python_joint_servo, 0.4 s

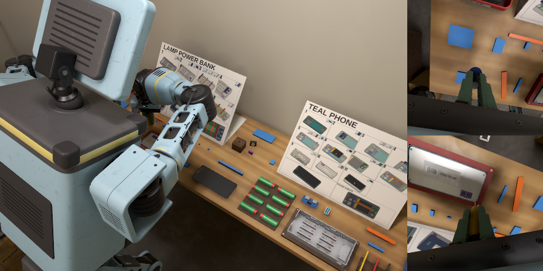R joints 110 -8 -106 78 93 -74 -126, 424 118 92, -1 1 -100, -53 85 1, 13. L joints 77 61 -65 113 73 -91 48, 434 318 89, 0 0 -100, -1 -100 0, 10. Torso joints 455. Base. Camera -218 -632 1075, 54 40 -75, 59 -81 -1
right.servo_j([1.925, -0.138, -1.850, 1.361, 1.631, -1.286, -2.205])
right.gripper.move(0.013)
left.servo_j([1.342, 1.060, -1.140, 1.971, 1.283, -1.592, 0.840])
left.gripper.move(0.010)
torso.move(0.455)
base.move(0.000, 0.000, 0.000)

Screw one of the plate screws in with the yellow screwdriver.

right.servo_j([1.957, -0.150, -1.886, 1.360, 1.665, -1.260, -1.284])
right.gripper.move(0.000)
left.servo_j([1.348, 1.062, -1.135, 1.974, 1.286, -1.596, 0.840])
left.gripper.move(0.001)
torso.move(0.453)
